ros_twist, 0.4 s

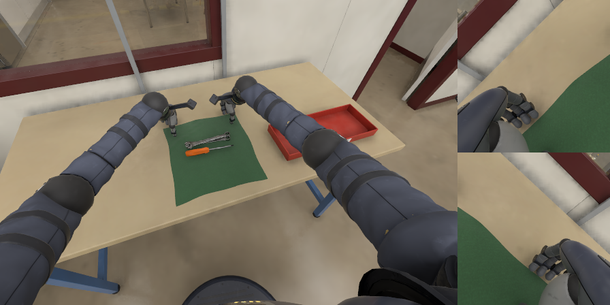R 752 -111 17, 0 0 -100, 97 25 0, 47, tips 15 16 124, 21 78 125, 4 78 125, -12 79 122, -27 80 109. L 722 109 15, 0 0 -100, -100 -2 0, 48, tips 15 -15 124, 21 -78 126, 4 -78 125, -13 -79 122, -28 -81 110. Base. Camera 124 -12 585, 61 -10 -79, -16 -99 0

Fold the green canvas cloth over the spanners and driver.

right_twist: {linear: {x: 0.001, y: -0.001, z: -0.016}, angular: {x: 0.00, y: 0.00, z: 0.00}}
right_gripper: {position: 0.047}
right_thumb: {thumb_x: 0.000, thumb_y: 0.000, thumb_z: 0.000}
right_index: {index_x: 0.000, index_y: 0.000, index_z: 0.000}
right_middle: {middle_x: 0.000, middle_y: 0.000, middle_z: 0.000}
right_ring: {ring_x: 0.000, ring_y: 0.000, ring_z: 0.000}
right_little: {little_x: 0.000, little_y: 0.000, little_z: 0.000}
left_twist: {linear: {x: 0.000, y: 0.000, z: -0.016}, angular: {x: 0.00, y: 0.00, z: 0.00}}
left_gripper: {position: 0.048}
left_thumb: {thumb_x: 0.000, thumb_y: 0.000, thumb_z: 0.000}
left_index: {index_x: 0.000, index_y: 0.000, index_z: 0.000}
left_middle: {middle_x: 0.000, middle_y: 0.000, middle_z: 0.000}
left_ring: {ring_x: 0.000, ring_y: 0.000, ring_z: 0.000}
left_little: {little_x: 0.000, little_y: 0.000, little_z: 0.000}
cmd_vel: {linear: {x: 0.000, y: 0.000}, angular: {z: 0.000}}
